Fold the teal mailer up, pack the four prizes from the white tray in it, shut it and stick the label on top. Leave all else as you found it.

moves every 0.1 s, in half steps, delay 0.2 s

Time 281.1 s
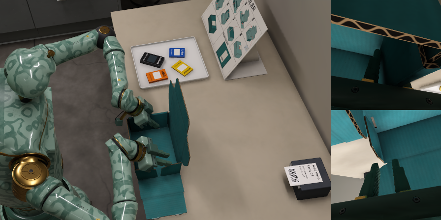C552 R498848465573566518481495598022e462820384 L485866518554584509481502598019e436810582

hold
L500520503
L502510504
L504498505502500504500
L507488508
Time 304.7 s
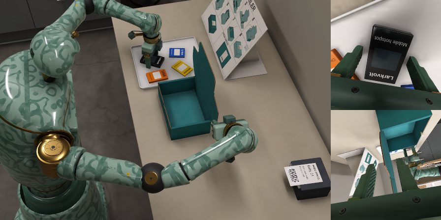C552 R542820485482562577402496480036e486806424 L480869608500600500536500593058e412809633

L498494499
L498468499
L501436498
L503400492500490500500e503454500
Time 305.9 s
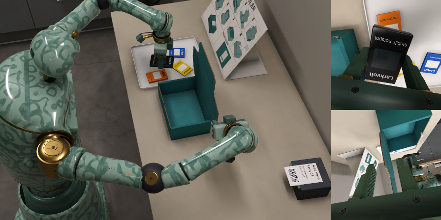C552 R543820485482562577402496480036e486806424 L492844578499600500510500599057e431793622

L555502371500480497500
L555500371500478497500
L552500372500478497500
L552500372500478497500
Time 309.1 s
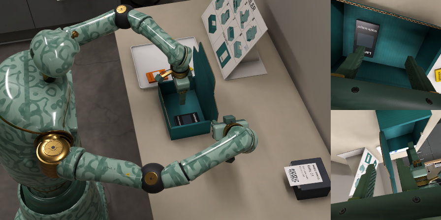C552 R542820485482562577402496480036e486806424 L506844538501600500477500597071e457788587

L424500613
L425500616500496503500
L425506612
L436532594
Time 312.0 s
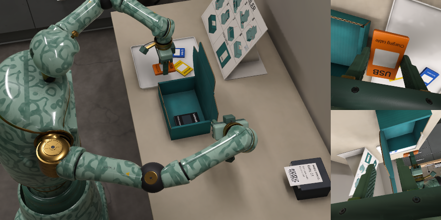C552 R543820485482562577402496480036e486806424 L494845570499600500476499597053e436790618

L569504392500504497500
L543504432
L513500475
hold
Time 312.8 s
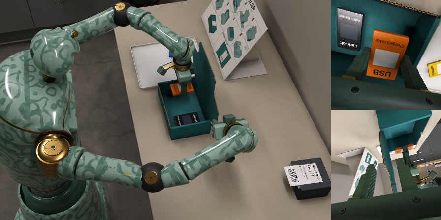C552 R543820485482562577402496480036e486806424 L510846545500600500478500598053e455790592

L499588502
L499586502
L497564500
L498540499
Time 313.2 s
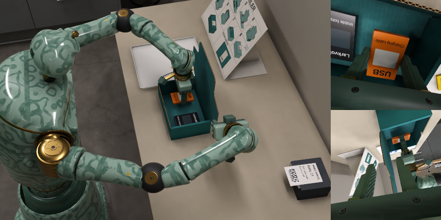C552 R543820485482562577402496480036e486806424 L510863546499600500478500598053e456800593

L498520499
L498508499500500500516
hold
hold
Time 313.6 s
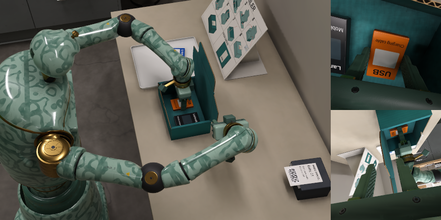C552 R543820485482562577402496480036e486806424 L510869546499600500478500598053e456804593

hold
L499490502
L499454502
L500414500500504500500
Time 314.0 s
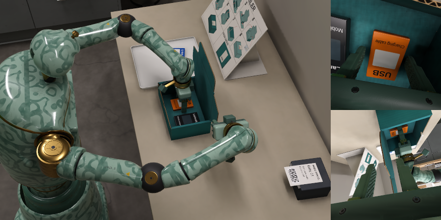C552 R543820485482562577402496480036e486806424 L510869546499600500478500598069e456804592

L500392500500518500500
L495392511500534500503
L484426548500542500500
L472466589499544502500
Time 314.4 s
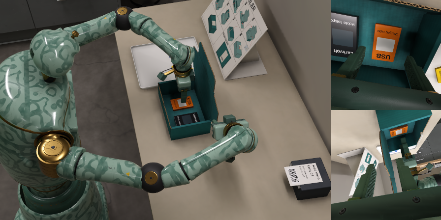C552 R543820485482562577402496480036e486806424 L510848547500600500492500600070e455793594

L467492610499542502500
L464500613500542503500
L469502614500542503500
L480502615500542500503
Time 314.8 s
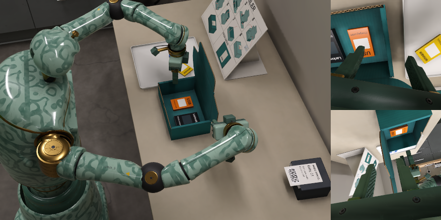C552 R543820485482562577402496480036e486806424 L504844568500600500524500597072e445794610

L499502616502542501500
L515506611502542501500
L523532587502544501500
L522554561502544501500
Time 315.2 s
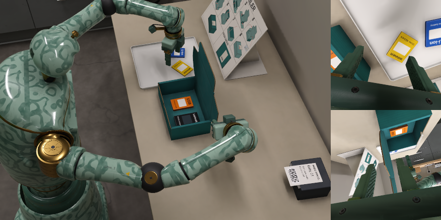C552 R543820485482562577402496480036e486806424 L504844592500600500553500585075e437799619

L514542532500528500500
hold
hold
hold
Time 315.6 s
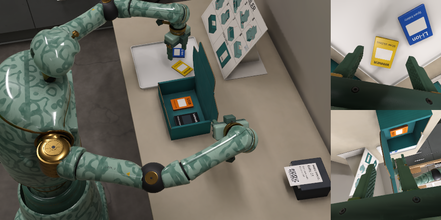C552 R543820485482562577402496480036e486806424 L507852601499600499570501571075e437805619

L523542479
L542580464
L530580470
L509558487501500498500
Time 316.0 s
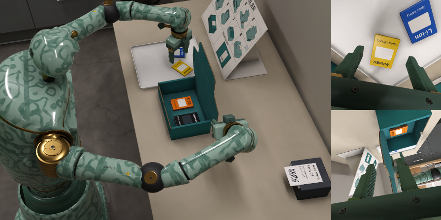C552 R542820485482562577402496480036e486806424 L510858598500600499570501572075e439807617

L498534499
L497516500501500498470
L500506500
L500502497500500500500
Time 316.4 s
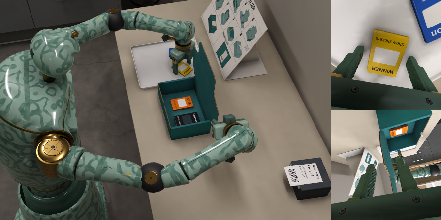C552 R542820485482562577402496480036e486806424 L513869596500600500570500572075e442814612

L498500499
L498494499
L500468500
L500436500500496500500
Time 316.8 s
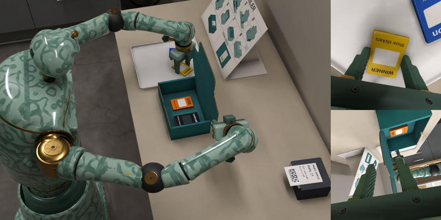C552 R543820485482562577402496480036e486806424 L513869595500600500570500572054e442814612

L497402498500478500500
L488388489500460500500
L462412464500448500500
L440450433500444500500
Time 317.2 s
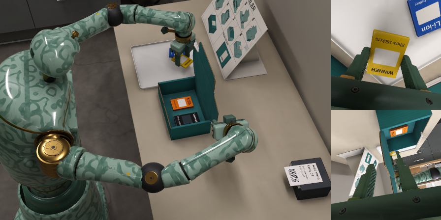C552 R543820485482562577402496480036e486806424 L512851595500600500558500582054e442804614

L451480404499444502500
L478496382499444502500
L508504372499446502500
L528504371499450502500
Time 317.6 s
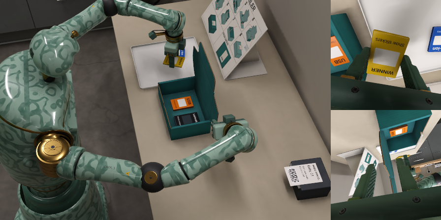C552 R542820485482562577402496480036e486806424 L503845576500600501519499598054e441795614

L535502374498452499500
L534502383500456497500
L520502425500472497500
hold
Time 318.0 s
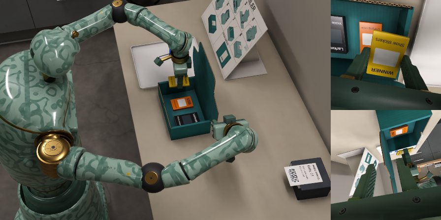C552 R543820485482562577402496480036e486806424 L509846549499600501483499599054e454791595

L501498498498498499500
hold
hold
L498500499
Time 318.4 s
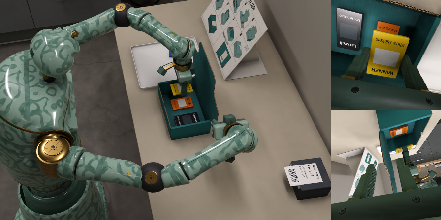C552 R543820485482562577402496480036e486806424 L510846546500600500478500598054e455791592

hold
L497516500
L497546500
L497570500
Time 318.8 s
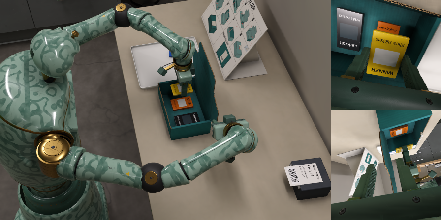C552 R543820485482562577402496480036e486806424 L510847546500600500478500598054e455792592

L499578502
L500566500
L498546499
L497526500
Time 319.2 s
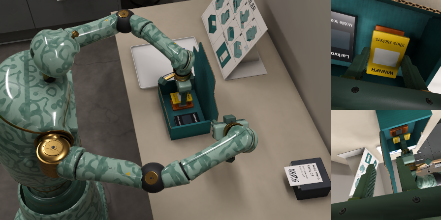C552 R543820485482562577402496480036e486806424 L510863546499600500478500598054e456801593

L497514500
L500504500500500500516
hold
hold
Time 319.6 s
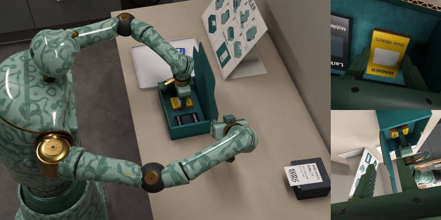C552 R543820485482562577402496480036e486806424 L510867546500600500478500598054e456803593

hold
hold
hold
hold
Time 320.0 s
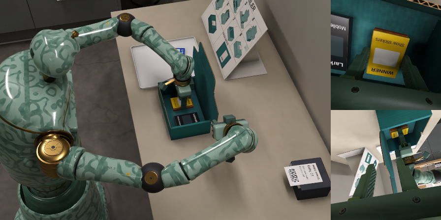C552 R543820485482562577402496480036e486806424 L510867546500600500478500598070e456803593

hold
L497476500
L498434499
L498402506500502500500
L497392518500508500500
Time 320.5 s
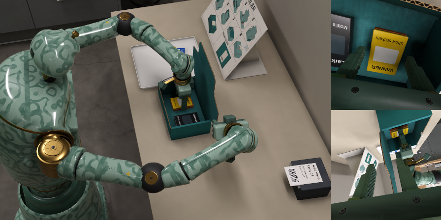C552 R543820485482562577402496480036e486806424 L510860546500600500478500598070e456799593

L494418545500510500500
L487460585500510500500
L483490611499510502503
L482500619499510502500
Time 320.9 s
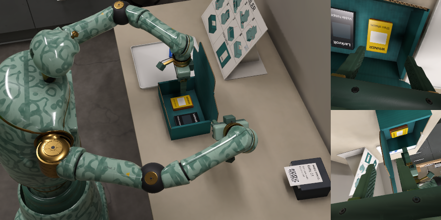C552 R543820485482562577402496480036e486806424 L509844556500600500485500599070e451791600

L481500617502510501500
L481500617502508501500
L481500617502508501500
L481500617500510500500
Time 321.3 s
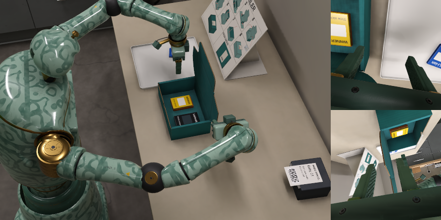C552 R543820485482562577402496480036e486806424 L505844582500600500492500600073e441793614

L482498619500510500500
L482498619502510501500
L483518604502510501500
L485550581502510501500
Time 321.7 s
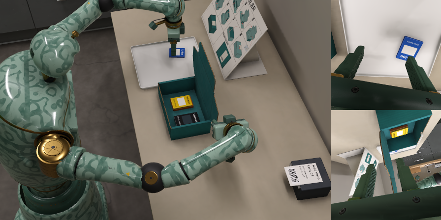C552 R543820485482562577402496480036e486806424 L502844608500600499500501600073e431796623

L492552551503508500500
L496526522
L498504503
hold
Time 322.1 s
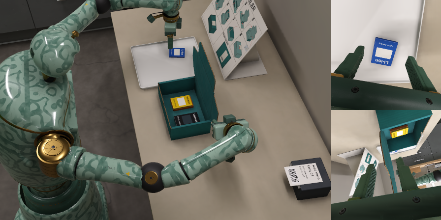C552 R543820485482562577402496480036e486806424 L500852620500600500505500600073e428802625

hold
L528540496500500500503
L551578495
L540582497
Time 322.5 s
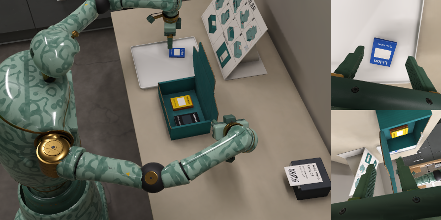C552 R542820485482562577402496480036e486806424 L502855620500600500505500600077e430803624

L513558499
L498532499
L498514499500498497468
L500506500
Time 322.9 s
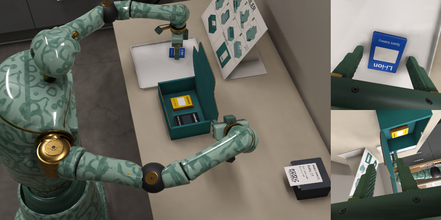C552 R543820485482562577402496480036e486806424 L507868620499600500505500600076e435809620

L500502500500500500500
hold
L498494499
L498468499
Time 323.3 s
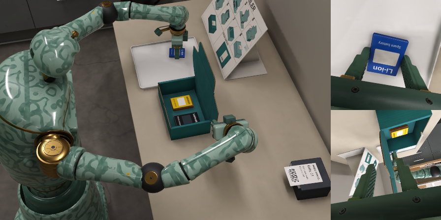C552 R543820485482562577402496480036e486806424 L508870619500600500505500600054e435810620

L498436499
L499402494500496500500
L499388484500492500500
L495412446499490502500e501446496
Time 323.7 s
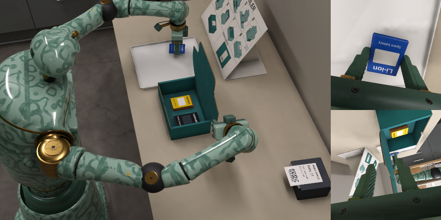C552 R543820485482562577402496480036e486806424 L508857619500600500504500600054e435805620

L490448406499490502500
L488476382500492500500
L491492374500492500500
L496502370499492502500
